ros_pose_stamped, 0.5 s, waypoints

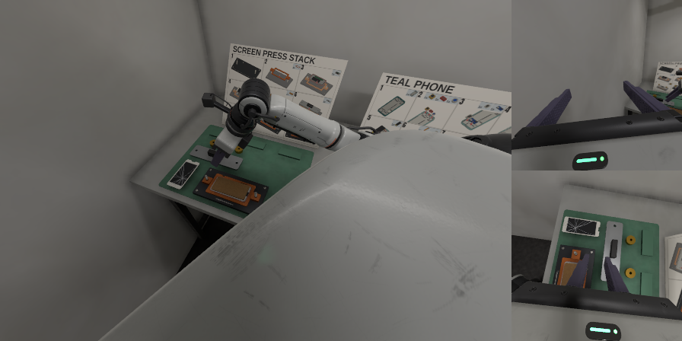R 487 -222 77, 43 21 -88, 43 -90 0, 37. L 361 384 427, 91 -41 -11, -41 -91 0, 128. Base. Head -42 52. Camera 125 -51 505, 45 -41 -79, -68 -74 0
right_pose: {position: {x: 0.4866, y: -0.2223, z: 0.0766}, orientation: {x: -0.945, y: -0.216, z: -0.241, w: 0.054}}
right_gripper: {position: 0.0371}
left_pose: {position: {x: 0.3608, y: 0.3844, z: 0.4267}, orientation: {x: 0.729, y: -0.157, z: 0.652, w: 0.139}}
left_gripper: {position: 0.1280}
base: {forward: 0.0000, left: 0.0000, turn_left: 0.000}
head: {pan: -0.741, tilt: 0.914}

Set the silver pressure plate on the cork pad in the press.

right_pose: {position: {x: 0.5531, y: -0.2444, z: 0.0572}, orientation: {x: -0.941, y: -0.216, z: -0.253, w: 0.057}}
left_pose: {position: {x: 0.3609, y: 0.3845, z: 0.4267}, orientation: {x: 0.729, y: -0.157, z: 0.652, w: 0.139}}
base: {forward: -0.0001, left: 0.0000, turn_left: 0.000}
head: {pan: -0.740, tilt: 0.914}
